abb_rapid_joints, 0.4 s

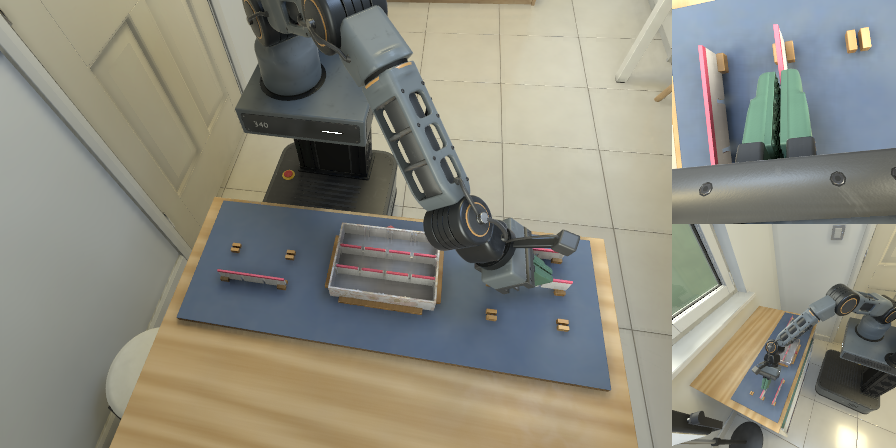R joints -43 59 68 -112 -38 -100, 476 537 59, -3 75 -66, 100 4 0, 2. Torso joints 419. Base. Camera 809 346 684, -50 -20 -84, -23 97 -9
MoveAbsJ [-43.1,58.7,68.0,-112.1,-38.1,-100.3], vmax, fine, tool0;
g_MoveTo 2.1;
Set_torso [419.0];
Set_base [0.0,0.0,0.0];

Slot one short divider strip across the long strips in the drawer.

MoveAbsJ [-42.6,46.3,81.1,-112.1,-29.8,-91.0], vmax, fine, tool0;
g_MoveTo 0.4;
Set_base [0.1,0.0,0.0];
